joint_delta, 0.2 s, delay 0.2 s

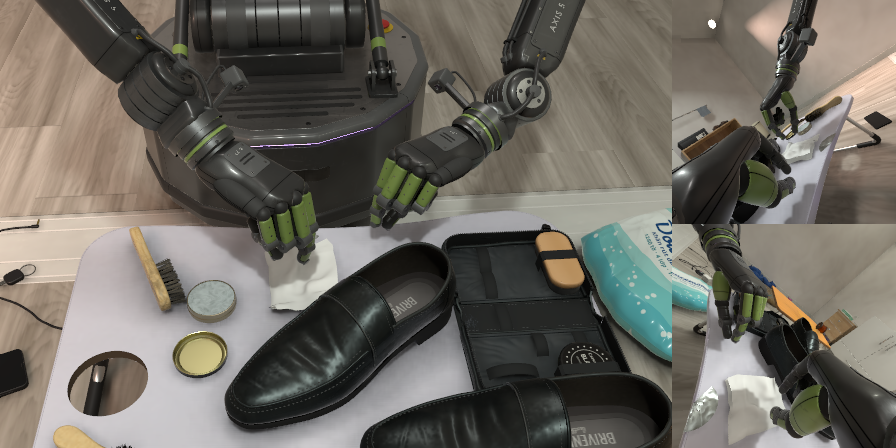R joints 68 17 -114 61 -34 2 110, 567 3 313, 21 17 -96, 50 83 26, 9, tips 15 29 125, 15 64 126, 6 44 75, -10 40 66, -21 39 60. L joints 36 39 -75 66 -1 27 48, 501 120 295, 31 -48 -82, -46 68 -57, 0, tips 14 -37 124, 16 -56 126, 6 -44 75, -10 -40 66, -22 -39 60. Torso joints 20. Camera 1152 13 883, -74 5 -67, 7 100 0

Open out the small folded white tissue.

R531445430490461488453501t500500500i500501500m500500499r500500500l499500500 L515503483493489513510501t500501500i500500500m500500500r500500500l500500500
